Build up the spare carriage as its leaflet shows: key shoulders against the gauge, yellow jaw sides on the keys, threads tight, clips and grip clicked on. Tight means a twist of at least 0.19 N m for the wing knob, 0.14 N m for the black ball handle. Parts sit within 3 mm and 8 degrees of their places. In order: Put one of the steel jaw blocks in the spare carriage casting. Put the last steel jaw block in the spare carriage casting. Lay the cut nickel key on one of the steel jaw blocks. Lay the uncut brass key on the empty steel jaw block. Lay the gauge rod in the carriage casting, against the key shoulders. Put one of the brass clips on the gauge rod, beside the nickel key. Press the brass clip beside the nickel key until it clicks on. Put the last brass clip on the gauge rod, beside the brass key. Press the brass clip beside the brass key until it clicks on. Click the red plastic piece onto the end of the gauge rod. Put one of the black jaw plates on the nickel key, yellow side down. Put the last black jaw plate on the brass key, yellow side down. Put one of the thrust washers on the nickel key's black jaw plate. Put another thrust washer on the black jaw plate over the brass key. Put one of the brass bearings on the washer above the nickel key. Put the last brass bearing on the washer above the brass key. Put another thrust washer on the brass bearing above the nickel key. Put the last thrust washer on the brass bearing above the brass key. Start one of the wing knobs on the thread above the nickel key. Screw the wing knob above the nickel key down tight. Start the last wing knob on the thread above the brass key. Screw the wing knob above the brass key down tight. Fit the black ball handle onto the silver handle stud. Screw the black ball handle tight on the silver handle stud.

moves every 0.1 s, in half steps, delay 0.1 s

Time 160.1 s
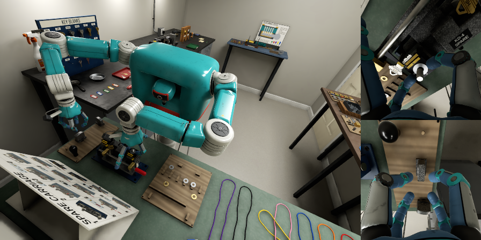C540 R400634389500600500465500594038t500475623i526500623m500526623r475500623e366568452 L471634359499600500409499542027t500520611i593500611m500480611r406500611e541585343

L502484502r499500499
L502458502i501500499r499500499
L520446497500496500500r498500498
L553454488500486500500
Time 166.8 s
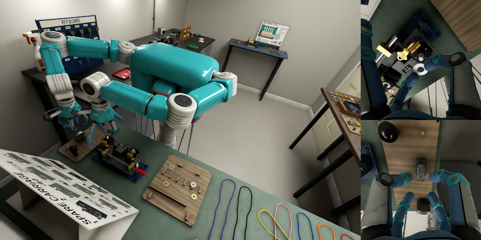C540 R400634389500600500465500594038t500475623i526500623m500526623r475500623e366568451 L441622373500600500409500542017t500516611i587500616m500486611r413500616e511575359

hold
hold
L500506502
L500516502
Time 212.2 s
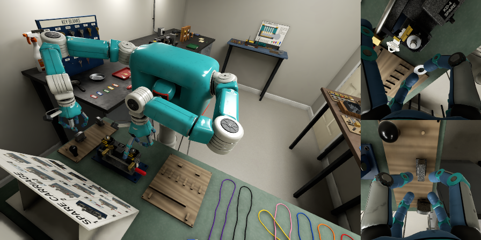C540 R400634389500600500465500594038t500475623i526500623m500526623r475500623e366568451 L479625364501600500414500550017t500515611i587500616m500485611r414500616e543579343

L399484528500494500500
L405484527500494500500
L415484525498494502500
L432488521498494502500
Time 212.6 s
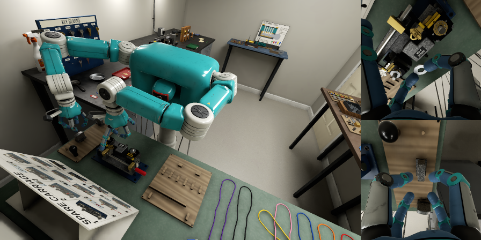C540 R400634389500600500465500594038t500475623i526500623m500526623r475500623e366568451 L453622370501600501411500545017t500515611i587500616m500485611r414500616e522576352

L448494516
L469506509
L488514504
L500510502
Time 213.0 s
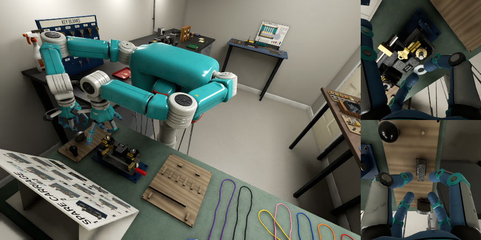C540 R400634389500600500465500594038t500475623i526500623m500526623r475500623e366568451 L441621373500600500410500543017t500515611i587500616m500485611r414500616e511574359

L502502502
hold
hold
L500502500508500497500
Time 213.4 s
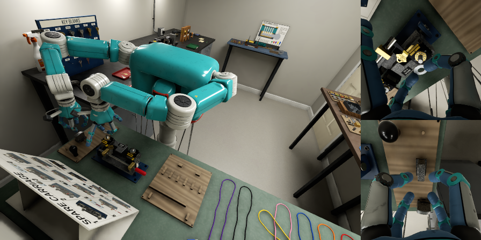C540 R400634389500600500465500594038t500475623i526500623m500526623r475500623e366568451 L441623373500600500410500543017t500515611i587500616m500485611r414500616e511575359

L500508498517500493500
L500510500523500490500
L498510500523500490500
L500512500516500496500
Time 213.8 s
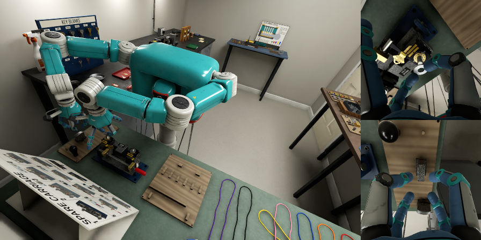C540 R400634389500600500465500594038t500475623i526500623m500526623r475500623e366568452 L441625373504599511410499543017t500515611i587500616m500485611r414500616e510577361

L500512500506500499500
L502506500
hold
L500498502
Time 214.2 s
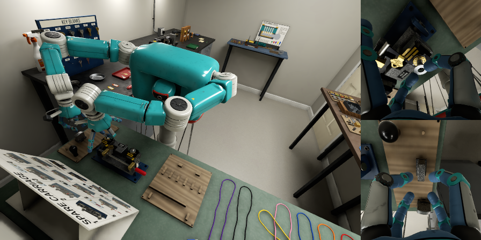C540 R400634389500600500465500594038t500475623i526500623m500526623r475500623e366568452 L441627373507598518410498543017t500515611i587500616m500485611r414500616e509579362

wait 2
L500498502
L503500504
L503502504
L500504502
